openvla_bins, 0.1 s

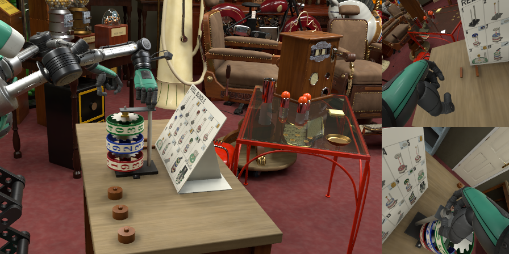R -145 -65 1576, -6 93 36, 33 36 -88, 9, tips 15 30 107, 18 62 109, 6 45 63, -10 43 56, -22 41 51. L -320 -123 1778, 7 97 23, -75 20 -63, 18, tips 17 -23 107, 17 -70 108, 6 -43 74, -10 -41 66, -21 -39 59. Base. Camera 736, 5 -94 -35

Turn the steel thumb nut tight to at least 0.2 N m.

128 128 127 128 128 128 0 128 128 128 128 128 128 128 128 128 128 128 128 128 128 128 128 128 128 128 128 128 51 128 128 128 128 128 128 128 128 128 128 128 128 128 128 128 128 128 128
